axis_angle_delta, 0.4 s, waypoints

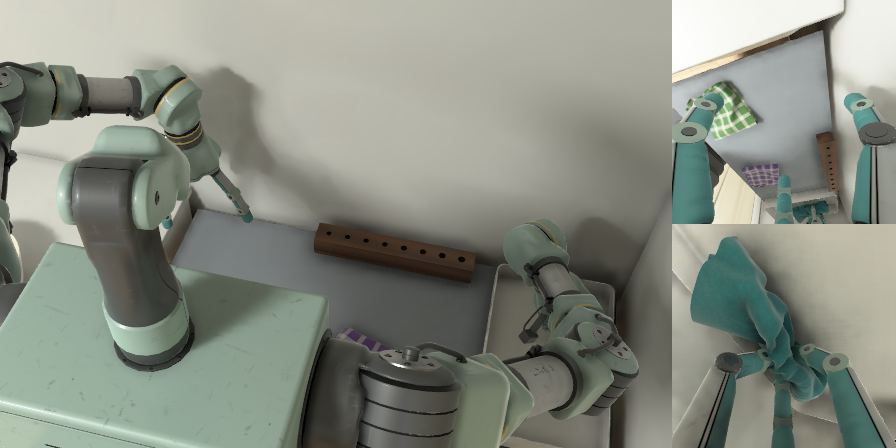R 524 -475 37, 0 -50 -87, 88 42 -24, 7, tips 0 -12 145, 12 7 146, -9 3 144. L 562 194 160, 1 -14 -99, 98 21 -2, 142, tips 0 81 147, 70 -40 146, -70 -40 147. Camera -302 -239 1205, 63 15 -76, 24 -97 0

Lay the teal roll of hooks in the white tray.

right position: 0.0 0.0 0.1; rotation: 0.86 -0.43 -0.27 0.1; gripper: 2.1; thumb: 0.0 -1.2 0.2; index: 0.8 0.5 0.0; middle: -1.0 0.8 0.2
left position: 0.0 0.0 0.0; index: 0.0 0.0 0.0; middle: 0.0 0.0 0.0
